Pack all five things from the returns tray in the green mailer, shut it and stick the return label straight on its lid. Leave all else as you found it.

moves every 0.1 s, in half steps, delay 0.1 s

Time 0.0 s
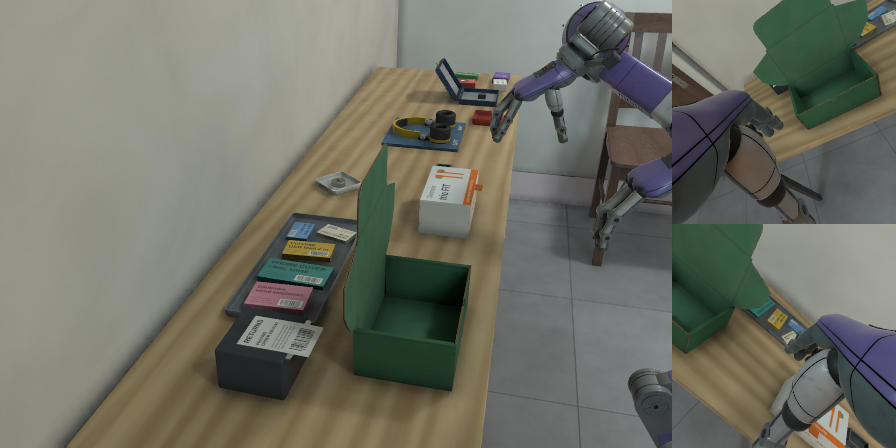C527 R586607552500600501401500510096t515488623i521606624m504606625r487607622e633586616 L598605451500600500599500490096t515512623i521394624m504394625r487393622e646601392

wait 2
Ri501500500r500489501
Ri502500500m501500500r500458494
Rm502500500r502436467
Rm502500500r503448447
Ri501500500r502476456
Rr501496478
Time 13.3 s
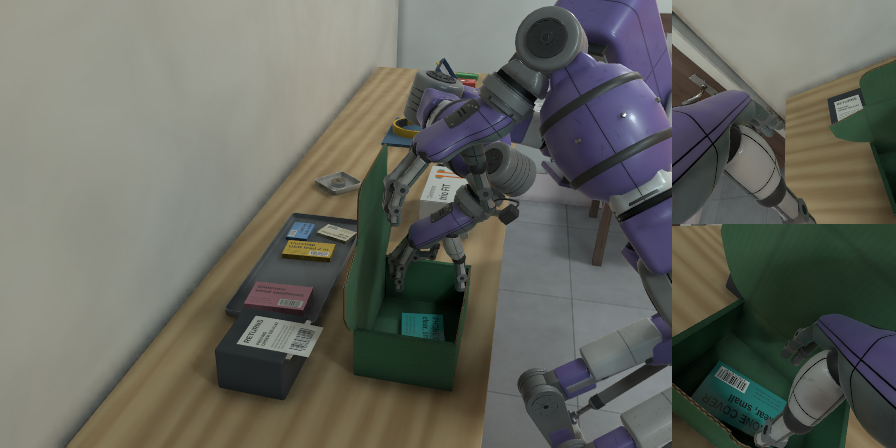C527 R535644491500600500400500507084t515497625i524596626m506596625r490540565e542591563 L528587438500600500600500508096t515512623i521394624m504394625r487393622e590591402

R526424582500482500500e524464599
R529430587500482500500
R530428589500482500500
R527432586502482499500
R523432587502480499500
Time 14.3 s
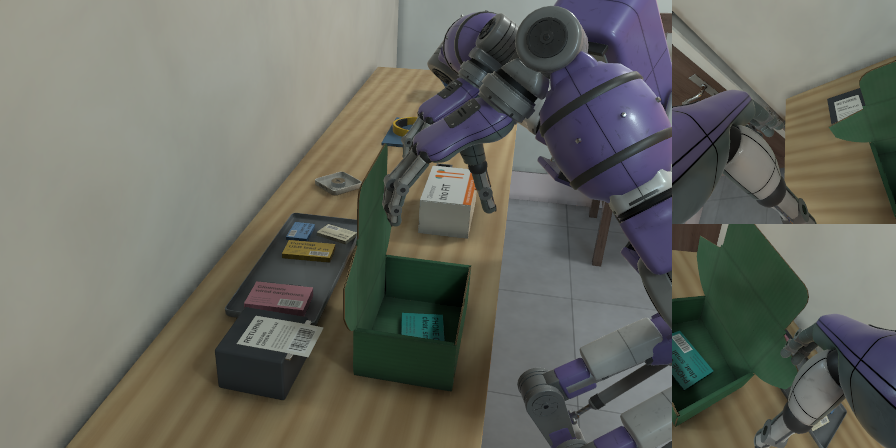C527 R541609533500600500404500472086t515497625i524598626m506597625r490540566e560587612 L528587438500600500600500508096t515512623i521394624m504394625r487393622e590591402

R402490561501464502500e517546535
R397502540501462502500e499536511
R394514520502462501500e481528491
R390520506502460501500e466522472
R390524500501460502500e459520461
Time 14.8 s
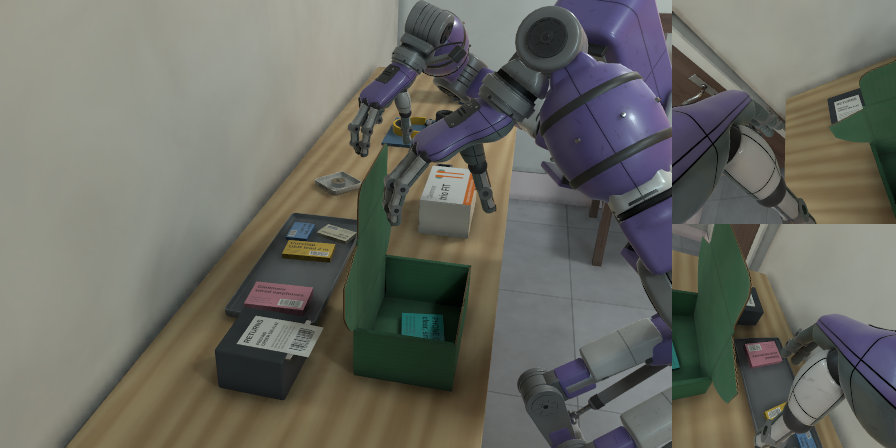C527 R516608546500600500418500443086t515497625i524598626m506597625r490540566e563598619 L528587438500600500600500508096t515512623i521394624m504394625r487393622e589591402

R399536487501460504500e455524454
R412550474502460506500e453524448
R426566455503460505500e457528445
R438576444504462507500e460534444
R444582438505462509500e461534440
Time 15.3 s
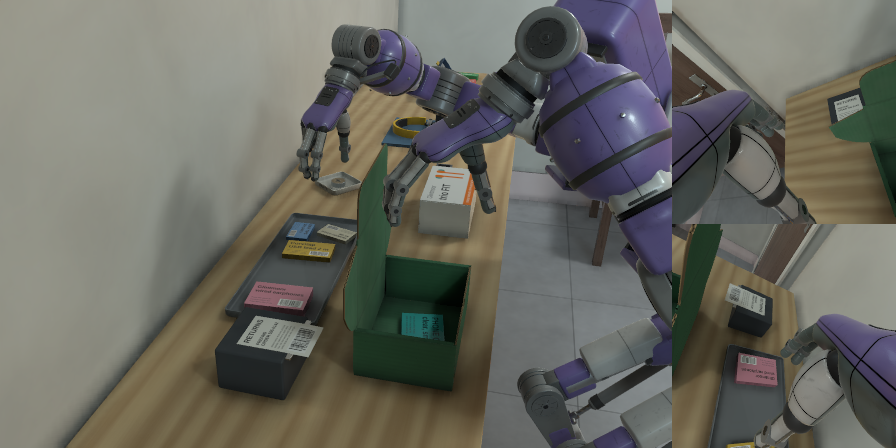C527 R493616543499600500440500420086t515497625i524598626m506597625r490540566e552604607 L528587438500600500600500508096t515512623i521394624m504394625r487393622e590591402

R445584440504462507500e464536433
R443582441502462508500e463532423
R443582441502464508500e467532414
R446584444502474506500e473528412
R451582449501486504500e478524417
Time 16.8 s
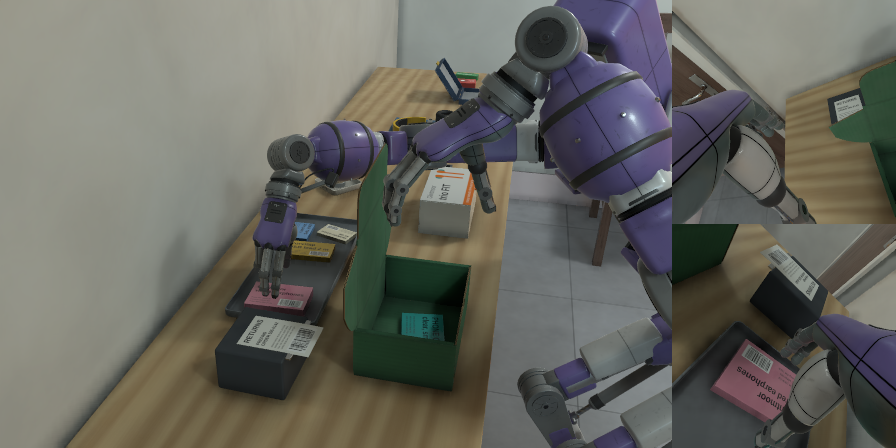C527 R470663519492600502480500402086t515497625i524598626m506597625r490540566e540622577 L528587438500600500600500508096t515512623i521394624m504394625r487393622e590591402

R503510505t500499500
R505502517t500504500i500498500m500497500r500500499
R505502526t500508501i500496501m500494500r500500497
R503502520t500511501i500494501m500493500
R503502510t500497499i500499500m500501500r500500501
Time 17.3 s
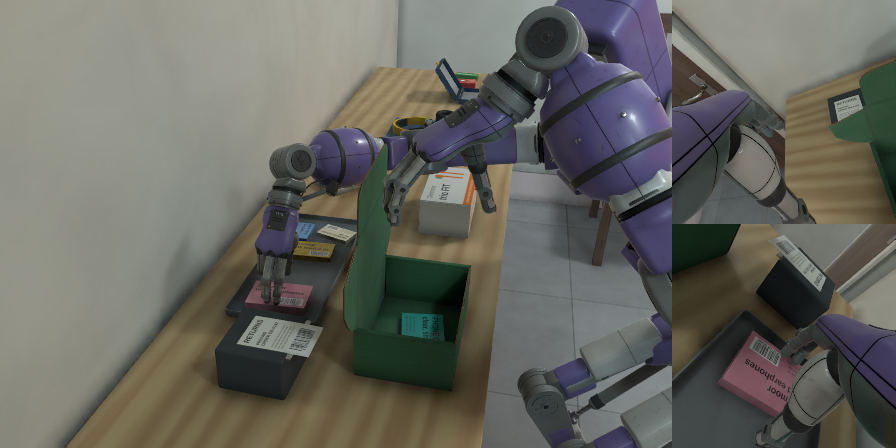C527 R471666522491600501480499402082t515500625i524598625m506596625r490540565e541625580 L528587438500600500600500508096t515512623i521394624m504394625r487393622e590591402

R501502502
Rm500505501
R500500500t500496500i499500500m501506501
R499494496
R500490492m501504500
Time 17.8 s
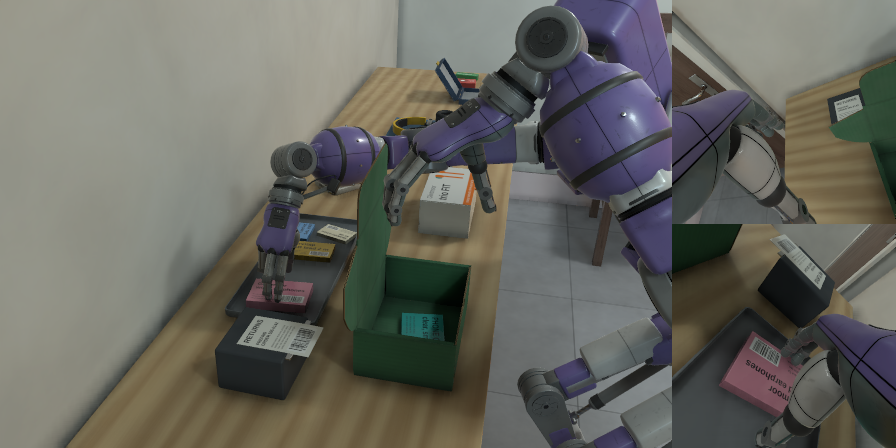C527 R471666523491600501480499402084t515498624i524598625m506596625r490540566e541625581 L528587438500600500600500508096t515512623i521394624m504394625r487393622e590591402

R500490484499496490500i501500500m500501500
R500496477497490482500i501500500m500499500
R499504482m499498500
R500510492498496494500
R501518502
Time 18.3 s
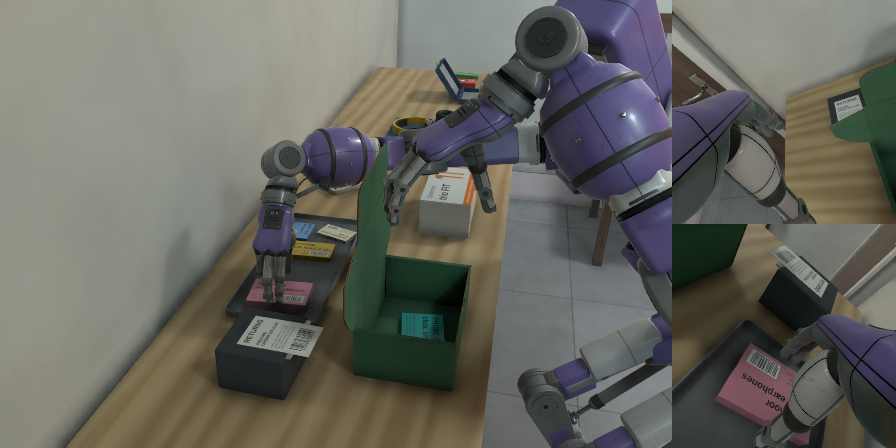C527 R471665519499600500484500401087t515496625i524597625m507599626r490540566e539622571 L528587438500600500600500508096t515512623i521394624m504394625r487393622e590591402

R502524499500500500500t500501500i500497500m500498500
R500522500t500507500i500491500m500493500
R500512500t500511500i500488500m500489500
R500506500t500510500i499500500m500489500
Rt500499500i500501500m500501500
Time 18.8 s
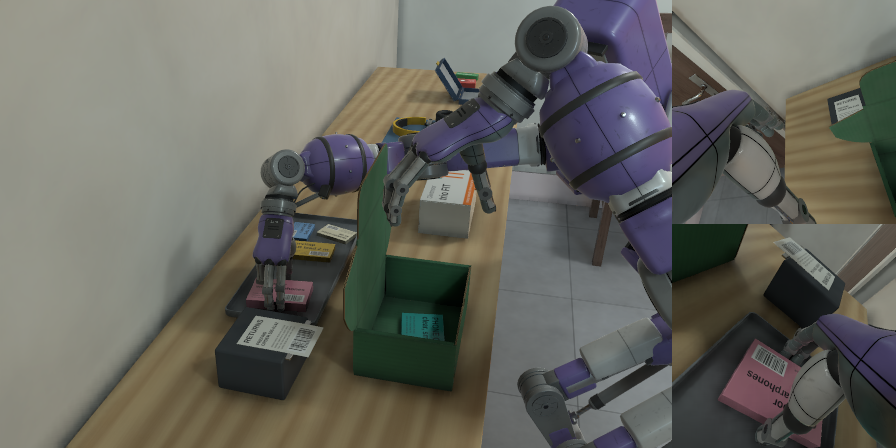C527 R471669520500600500484500401074t515502625i524590625m506592626r490540566e540624571 L528587438500600500600500508096t515512623i521394624m504394625r487393622e590591402

Rt500503501i500498501m500502500r500500498
Rt500507501i500494501m500499500r500500497
Rt500511500i500493500m500495499
Rr500500497
Rr500500497
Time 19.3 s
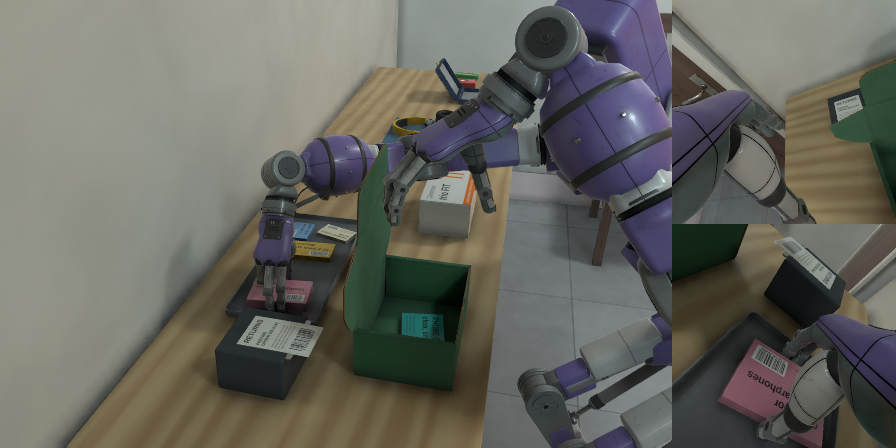C527 R471670520500600500484500401071t515504625i524589626m506590625r490540563e540624571 L528587438500600500600500508096t515512623i521394624m504394625r487393622e590591402

Rt501510500i499493500m500495500
Rt501511500i499492500r500501497
hold
hold
R501478502r500501497
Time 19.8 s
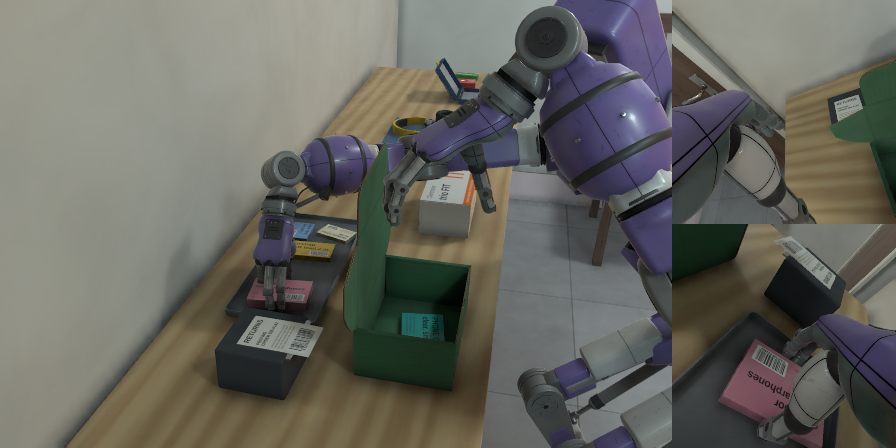C527 R471670520500600500484500401070t515504625i524589625m506590625r490541559e540624571 L528587438500600500600500508096t515512623i521394624m504394625r487393622e590591402

R503452503
R511418511e498462530
R520404522e504456545
R529396530500508500500e509458564
R536400536499518498500e516468574
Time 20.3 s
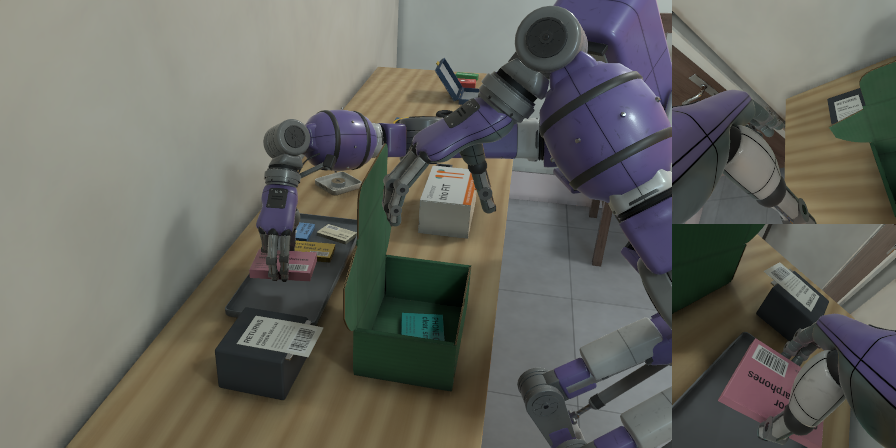C527 R474653523499600500484500401070t515504625i524588625m506589625r490542556e540618576 L528587438500600500600500508096t515512623i521394624m504394625r487393622e590591402

R543404546499526498500e526468588
R549410551499532498500
R552412555500536500500
R552410555500536500500
R554412554499536498500
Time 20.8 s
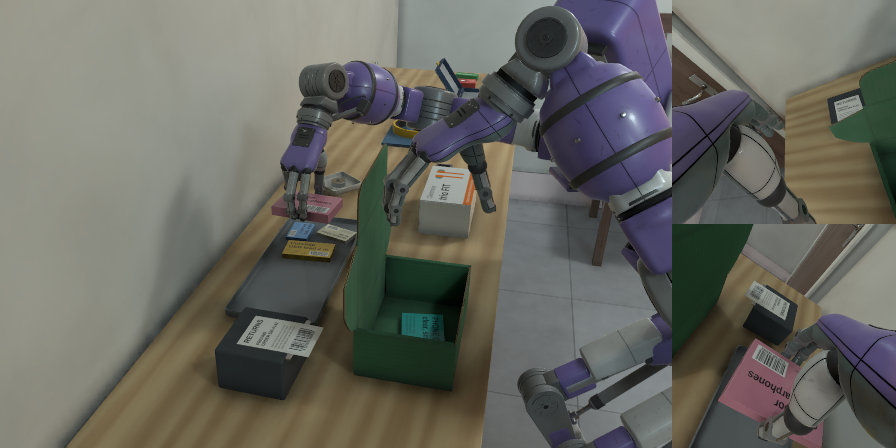C527 R485629535499600500459500409070t515504625i524588625m506589625r490542556e546610598 L528587438500600500600500508096t515512623i521394624m504394625r487393622e590591402

R555416552499536498500
R565426543499536498500
R577440531499538498500e545468552
R591458515499538498500e546474550
R602470504499540498500e545476544
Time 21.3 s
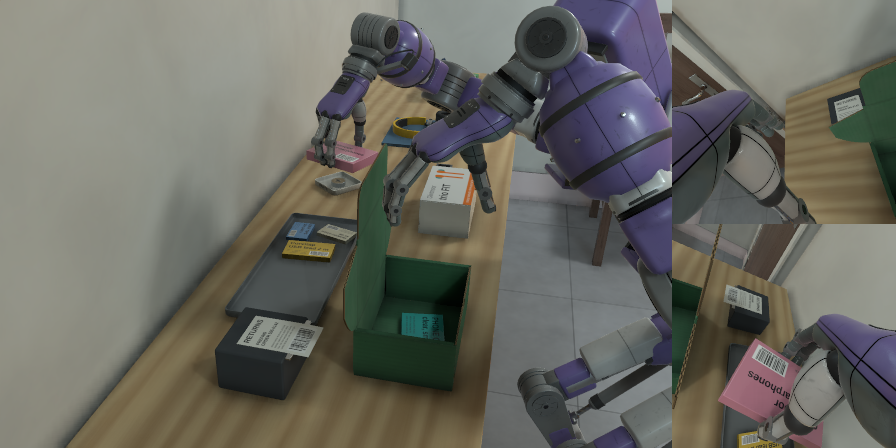C527 R502611546499600500431500427070t515504625i524588625m506589625r490542556e557602613 L528587438500600500600500508096t515512623i521394624m504394625r487393622e590591402

R606480495499540498500e538478533
R605484489499540498500e528476521
R602494471499538498500e510470499
R597502452499536498500e495460481
R591512437499536498500
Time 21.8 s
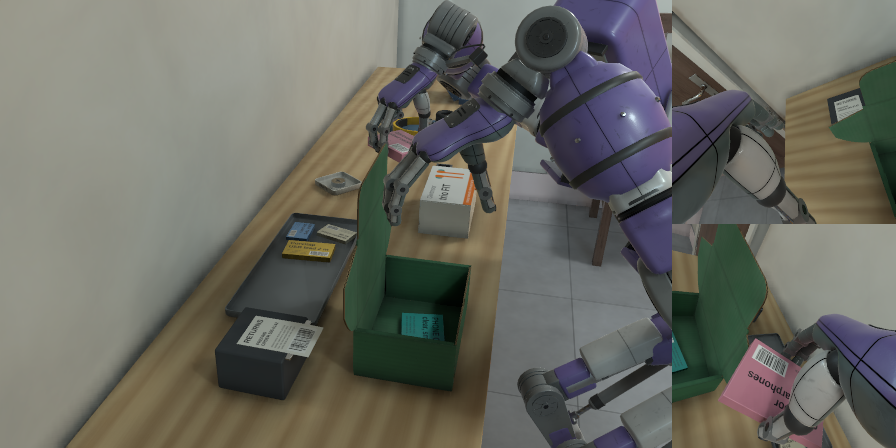C527 R529607543499600500411499455070t515504625i524588625m506589625r490542556e565595620 L528587438500600500600500508096t515512623i521394624m504394625r487393622e590591402

R584520428499536496500
R561532420499532498500
R535546414499528498500
R506560414499524498500
R484568417499522498500e452496405
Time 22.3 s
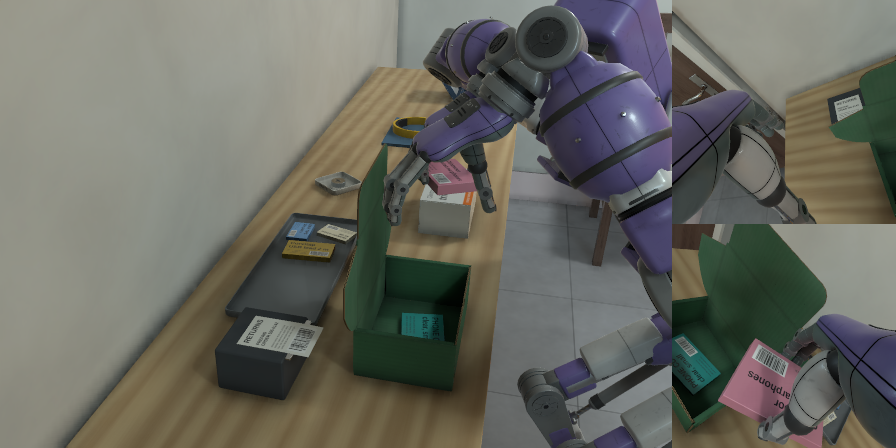C527 R544615523499600500402499482070t515504625i524588625m506589625r490542556e556584603 L528587438500600500600500508096t515512623i521394624m504394625r487393622e590591402

R474574418499520498500e456508404
R471576415499518498500e460514405
R472572416498516501500e467522405
R472572416498518501500
R472574416498518501500
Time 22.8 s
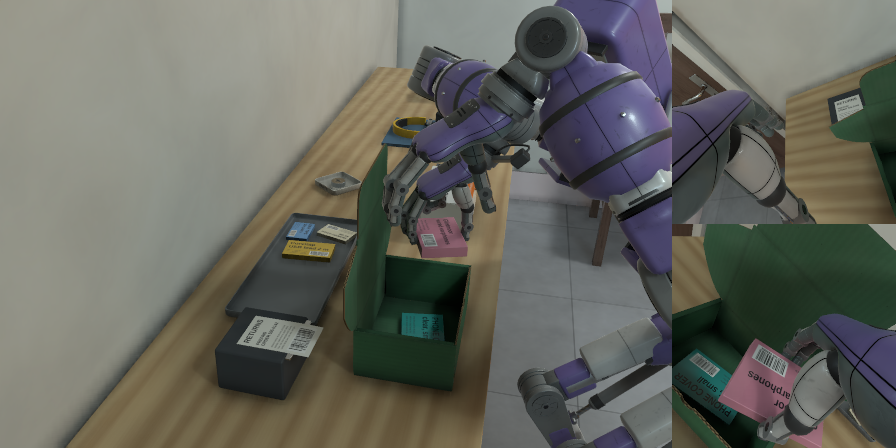C527 R538634502500600500400500499070t515504625i524588625m506589625r490542556e545585578 L528587438500600500600500508096t515512623i521394624m504394625r487393622e590591402

R474570424500516500500
R483544451498510501500
R492518479
R498500499498502501500
hold
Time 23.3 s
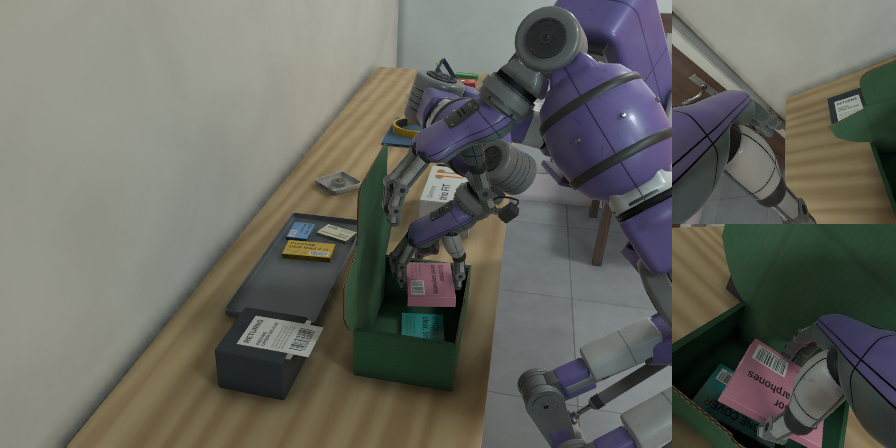C527 R534645489500600500400500509070t515504625i524588625m506589625r490542556e542592561 L528587438500600500600500508096t515512623i521394624m504394625r487393622e590591402

hold
R498534501
R496568501e493532496
R496590501e491540496
R496582501
